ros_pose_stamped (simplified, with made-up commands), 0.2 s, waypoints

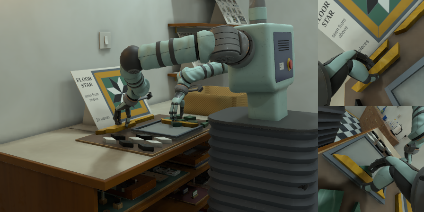R 423 -98 57, -1 0 -100, 3 100 0, 43, tips 13 11 104, 20 67 105, 6 67 105. L 579 107 43, 0 0 -100, -100 1 0, 20, tips 13 -22 104, 19 -55 105, 5 -55 104. Base. Camera -441 1390 423, 54 -83 -18, -84 -54 0
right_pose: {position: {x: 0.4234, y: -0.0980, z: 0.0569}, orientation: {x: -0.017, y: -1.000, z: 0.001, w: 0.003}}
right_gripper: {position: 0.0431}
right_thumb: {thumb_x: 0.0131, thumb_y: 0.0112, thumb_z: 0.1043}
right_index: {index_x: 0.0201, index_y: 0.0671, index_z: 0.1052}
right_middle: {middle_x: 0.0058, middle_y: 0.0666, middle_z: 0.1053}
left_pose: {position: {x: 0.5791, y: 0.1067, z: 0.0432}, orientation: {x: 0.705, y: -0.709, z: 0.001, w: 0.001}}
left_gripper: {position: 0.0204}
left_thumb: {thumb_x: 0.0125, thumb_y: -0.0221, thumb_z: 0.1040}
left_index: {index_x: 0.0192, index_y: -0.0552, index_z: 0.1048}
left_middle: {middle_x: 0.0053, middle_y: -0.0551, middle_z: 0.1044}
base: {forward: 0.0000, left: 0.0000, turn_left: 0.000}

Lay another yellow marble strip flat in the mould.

right_pose: {position: {x: 0.4313, y: -0.1459, z: 0.0602}, orientation: {x: -0.048, y: -0.999, z: 0.000, w: 0.002}}
right_gripper: {position: 0.0428}
right_thumb: {thumb_x: 0.0130, thumb_y: 0.0106, thumb_z: 0.1043}
right_index: {index_x: 0.0198, index_y: 0.0679, index_z: 0.1050}
right_middle: {middle_x: 0.0057, middle_y: 0.0665, middle_z: 0.1053}
left_pose: {position: {x: 0.5681, y: 0.0899, z: 0.0623}, orientation: {x: 0.705, y: -0.709, z: 0.000, w: 0.001}}
left_gripper: {position: 0.0055}
left_thumb: {thumb_x: 0.0137, thumb_y: -0.0366, thumb_z: 0.1001}
left_index: {index_x: 0.0188, index_y: -0.0487, index_z: 0.1033}
left_middle: {middle_x: 0.0052, middle_y: -0.0482, middle_z: 0.1025}
base: {forward: 0.0000, left: -0.0001, turn_left: 0.000}
